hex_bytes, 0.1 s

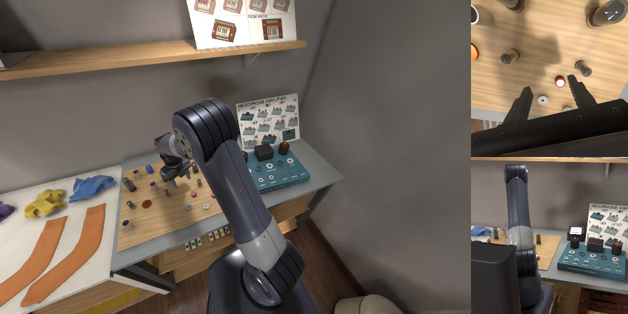R -243 604 433, 0 100 0, 66 0 75, 60. Base. Camera 1567, 0 72 70, 100 0 0

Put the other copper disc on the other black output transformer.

8946ED82880080281874A800800800
